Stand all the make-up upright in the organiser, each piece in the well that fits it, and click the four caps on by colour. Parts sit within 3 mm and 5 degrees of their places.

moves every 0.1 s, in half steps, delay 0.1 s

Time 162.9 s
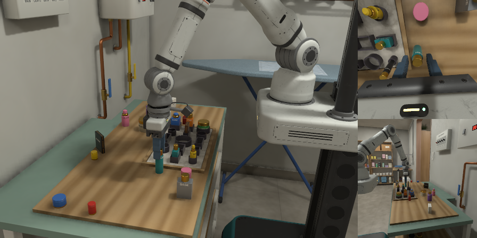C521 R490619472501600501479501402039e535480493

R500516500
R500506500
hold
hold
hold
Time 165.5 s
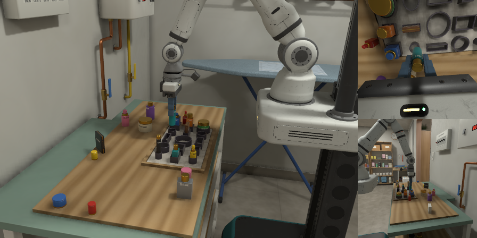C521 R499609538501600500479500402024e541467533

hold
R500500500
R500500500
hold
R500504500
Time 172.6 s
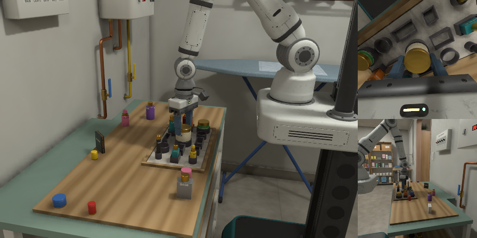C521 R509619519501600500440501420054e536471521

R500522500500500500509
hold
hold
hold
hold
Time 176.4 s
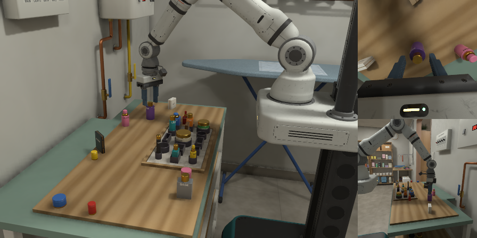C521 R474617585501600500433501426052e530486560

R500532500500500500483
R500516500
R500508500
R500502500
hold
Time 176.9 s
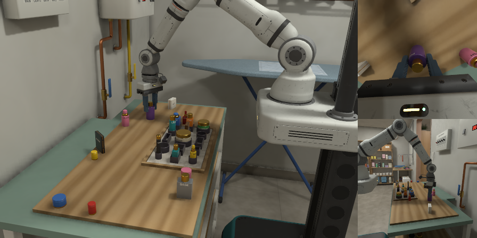C521 R474623585501600500433501426038e527491561

hold
R501486496
R503472485
R509462455
R518464422
R521470399
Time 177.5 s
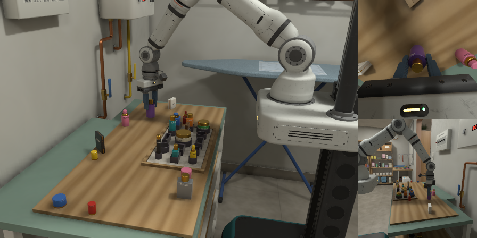C521 R475619581501600500433501426037e528487558

R523478391
R523486389
R523488389
R524490386
R524492386
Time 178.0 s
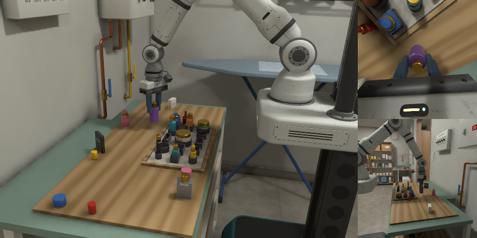C521 R481613554501600500433501426037e531477543

R524492386
R524494386
R524494386
R523496389
R522496393
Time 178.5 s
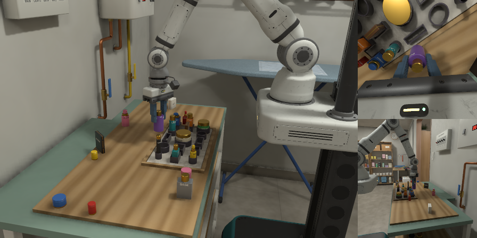C521 R487612526501600500433501426037e534472526

R522498401
R515504429
R508510459
R503508485
hold
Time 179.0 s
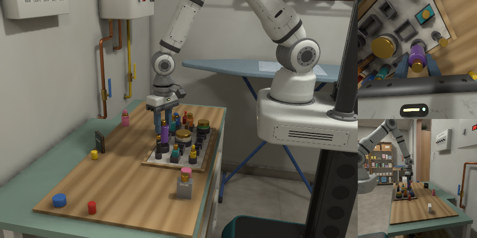C521 R492612505501600501433501426037e536472514

hold
hold
hold
R500508500
R500520500
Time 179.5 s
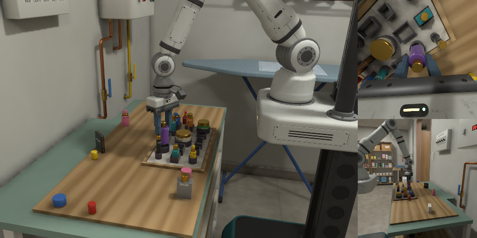C521 R492613505501600500433501426037e536472513

R500530500
R500532500
R500528500
R500522500500500500509
hold
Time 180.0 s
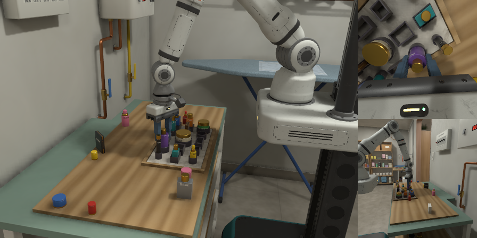C521 R492620505501600500433501426037e531476512

hold
hold
hold
hold
hold
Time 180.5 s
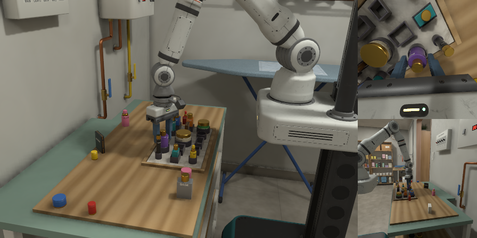C521 R492621505501600500433501426046e530477512

hold
R500486500
R498468500
R490440500
R478420501
R451418502500504500500
R427434504500510500480
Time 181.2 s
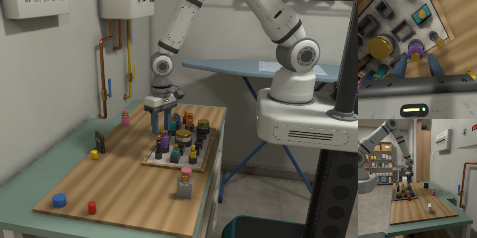C521 R489610505501600500433501426046e536471514

R404462502500514500500
R394486502500514500500
R390506503500514500500
R391516505500514500500
R393524505500514500500
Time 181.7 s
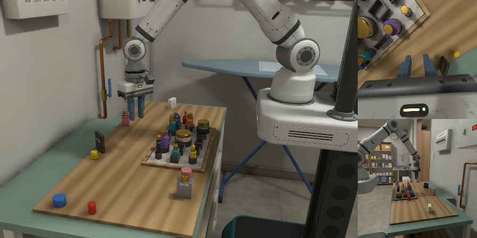C521 R466602505501600500425501433026e531477515

R395528504500512502500
R400532503500512502500
R411536503500512502500
R439536501
R469532500
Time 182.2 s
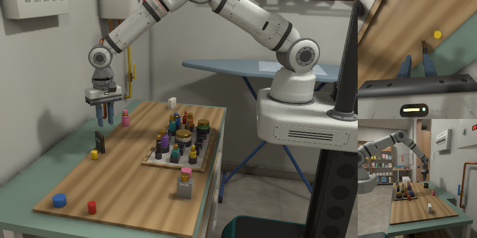C521 R440609506502600500418502442026e516497515

R490516500
hold
hold
hold
hold
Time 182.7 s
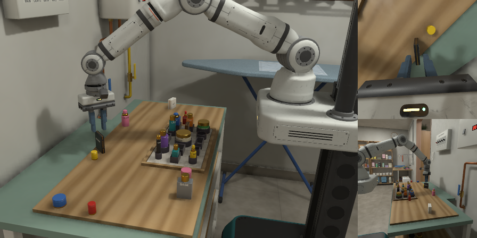C521 R436613506501600500418501443026e513503515

R500510500
R500520500
R502532500
R502536500
R502532500
R500522500500502500484
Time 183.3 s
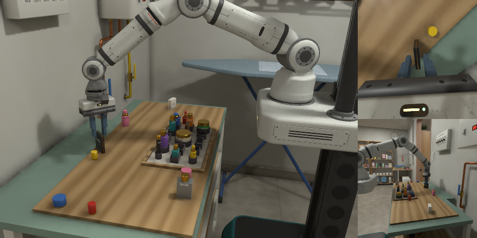C521 R436619506501600500418501443026e512506515

R500514500
hold
hold
hold
hold
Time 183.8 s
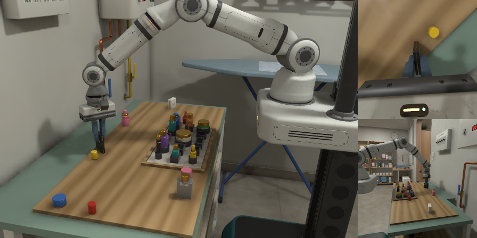C521 R436622506501600500417501444011e511508515

hold
R504486501
R513474503500502500500
R539466510500512500500
R565468519500524500500
R585472523500534500500
R591478525500538500500
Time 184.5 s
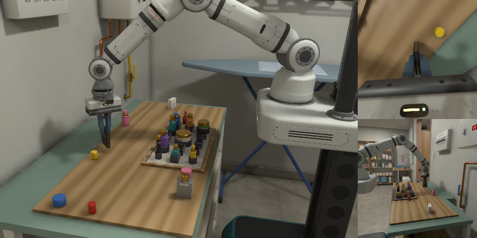C521 R443617508501600500413501451011e515499516

R595484524500540500500
R596486526500540498500
R596488526500540498500
R594490527500540498500
R595490524502538500500
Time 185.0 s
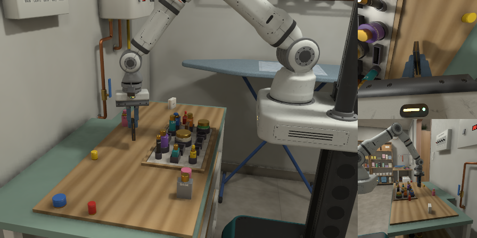C521 R467612515501600500401501483011e526481520

R595490524502538500500
R591494523500536500500
R583498523500534498500
R559504518500524498500
R535508509
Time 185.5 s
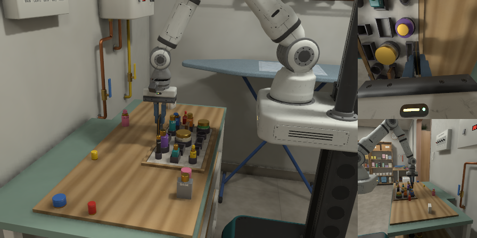C521 R490611521501600500401501516011e536471523

R513506503500504500500
hold
hold
R500500500
hold
R500504500
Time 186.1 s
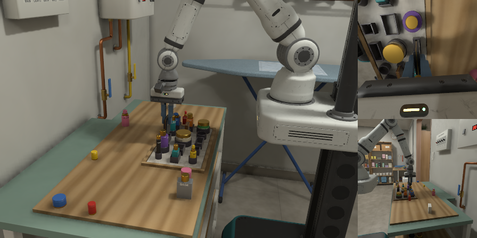C521 R495612522501600500402501521011e537470524

R500514500
R500524500
R500532500
R500532500
R500526500
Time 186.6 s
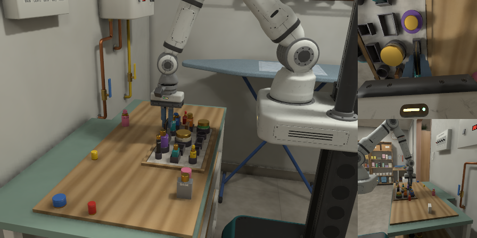C521 R495616522501600500402501521011e534473524

R500516500500500500509
hold
hold
hold
hold
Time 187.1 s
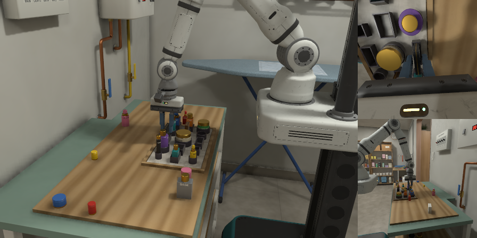C521 R495620522501600500402501521020e531475524

hold
hold
hold
hold
R500498500
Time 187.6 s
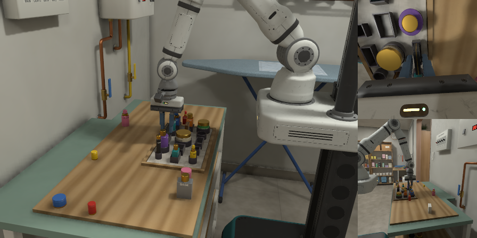C521 R495620522501600500402501521020e531475524

R500484500
R500466500
R498436500
R493416506500498500500
R476422522500488500500
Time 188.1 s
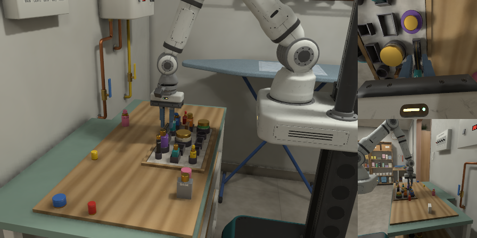C521 R494613522501600500402501521020e536471524

R458446542500478500525
R439478558500470498500
R428498567500464500500
R425512571502462500500
R426516573502460500500
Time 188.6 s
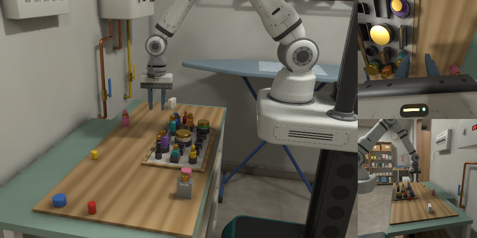C521 R483602533501600500400501502037e538469530

R425518571500460500500
R425518571500462500500
R425518571500462502500
R425520571500462502500
R429520569500462502500
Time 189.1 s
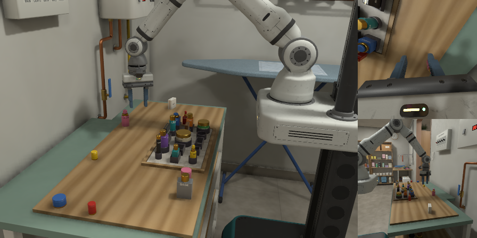C521 R464607551502600500405502468045e527481540

R437522561500466500500
R456520542500478500500
R474518524500490502500
R490510508500496502500
hold
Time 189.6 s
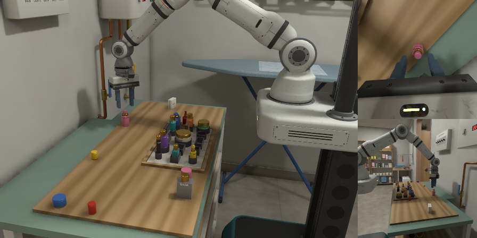C521 R450612564502600500416501447045e520494547

hold
hold
R500498500
hold
R500498500
R500498500
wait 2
R500514500
R500532500
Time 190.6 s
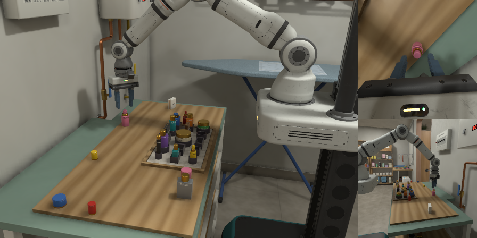C521 R450612564501600500416501446045e519494547

R500550500
R502556500
R502548500
R502536500500500500482
R500518500
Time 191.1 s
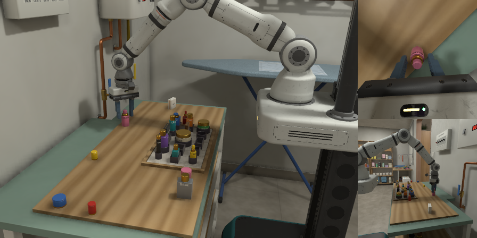C521 R450624564501600500416501446045e516501548

R500508500
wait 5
R502500500
R502502500
hold
hold
R502484500
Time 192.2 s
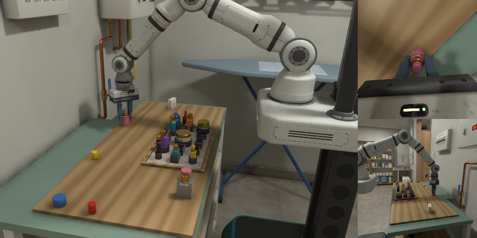C521 R450626564501600500416501446030e515503548

R505464497
R521434491502498500500
R545418480502494500500
R569418471500488500500
R588432463500484500500
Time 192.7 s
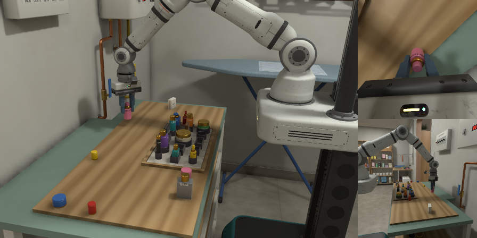C521 R454615562501600501417501445030e520492546

R599450458500482500500
R605462455500482500500
R609474454500482498500
R609482454500482498500
R608486452500482498500
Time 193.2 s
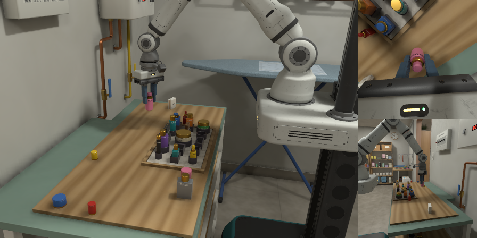C521 R479602552501600501426501433030e537471540

R610488452500482498500
R611492454500482498500
R611498454498482498500
R609510454498482498500
R605524455500482500500
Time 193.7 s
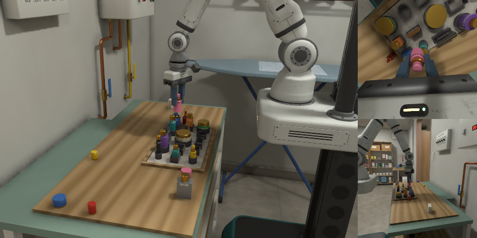C521 R506600540501600500438501422030e551460534

R590548460500486500500
R571566468500490498500
R541566483
R517550492
R504526499
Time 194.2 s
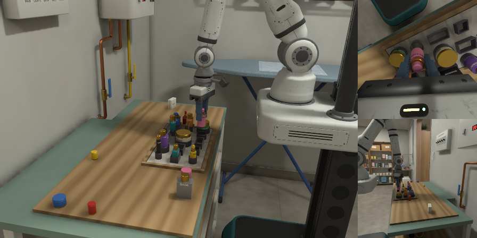C521 R527612531502600500447501415030e548462530

hold
hold
R500500500
hold
R500506500
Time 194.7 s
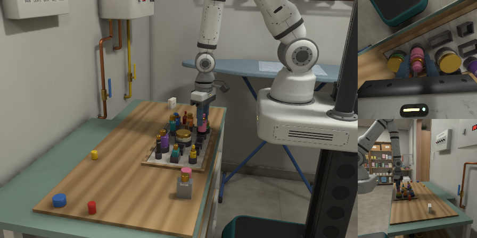C521 R527615531502600500447501415030e544464530

R500514500
R500524500
R498530500
R500530500
R500526500
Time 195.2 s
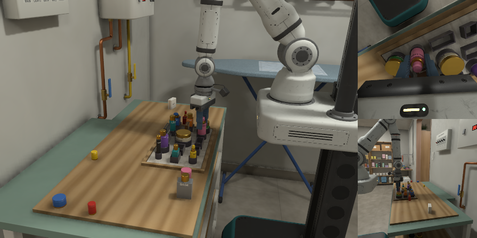C521 R527619531502600500447501415030e539468531

R500516500500500500509
R500506502
hold
R502500500
hold
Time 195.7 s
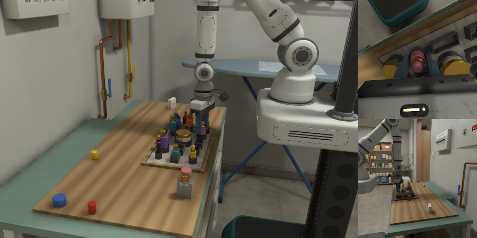C521 R527623532502600500447501416039e536471531

hold
hold
hold
R500492500
R500482500
R500452500
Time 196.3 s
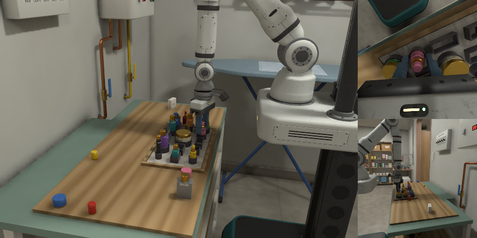C521 R527622531502600500447501415039e536471531

R498426502
R495420507500498502500
R490438519500498500494
R472466543500494500500
R458486569500492500500
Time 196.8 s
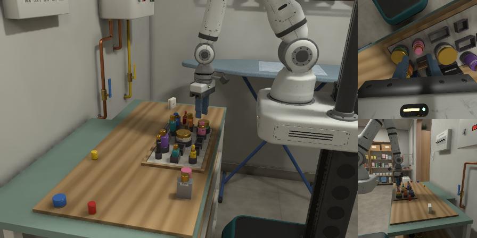C521 R526607534501600500448501415035e552459531

R452498590500490500500
R455498602500490500500
R464498606500490502500
R471498602502490502500
R481510582502492502500
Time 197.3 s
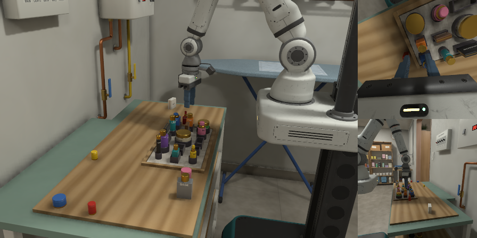C521 R515606557500600499455500411033e551461543

R486524558
R494534530
R499536513
R500524502
hold
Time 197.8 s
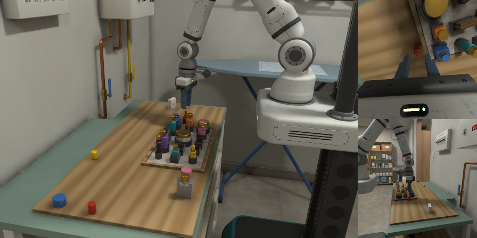C521 R513613568500600500458500409033e546467552

hold
hold
hold
R500514500500498498500
R500530500
R500546500500498498500
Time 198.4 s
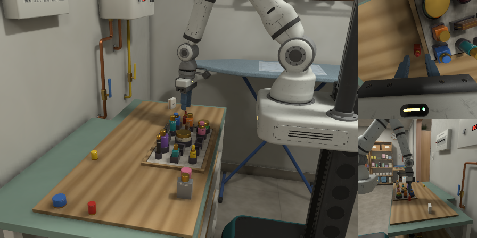C521 R513614568500600500458500409033e545468553

R502552500
R502544500
R500532500500500500483
R500516500
hold
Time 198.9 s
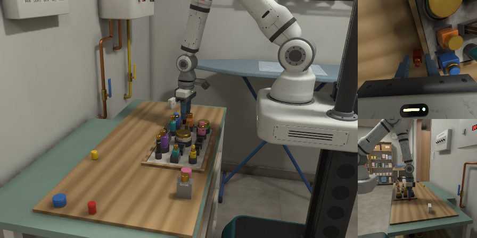C521 R513624568501600500459500409033e537476556

R500500500
R500500500
hold
hold
R500484500
R500462500
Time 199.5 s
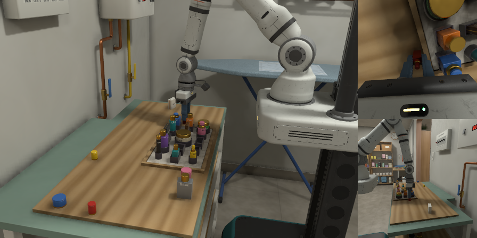C521 R513625568501600500459500409018e536477557

R499428496
R502404489
R505398464500498500500
R509410437500496500500
R509440410500492500500
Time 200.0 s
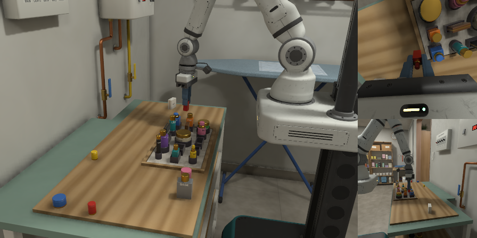C521 R513605563501600500459500409018e549464549

R512470393500490500500
R513496382498488498500
R513512381498488498500
R513522382500490500500
R511528383500490500500
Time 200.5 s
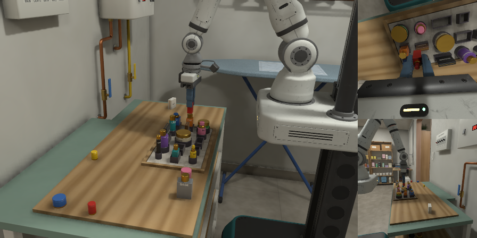C521 R516601536501600500468501405018e555457533

R513532382498488500500
R512536385498488500500
R511540389498490500500
R511544397498490498500
R507542427
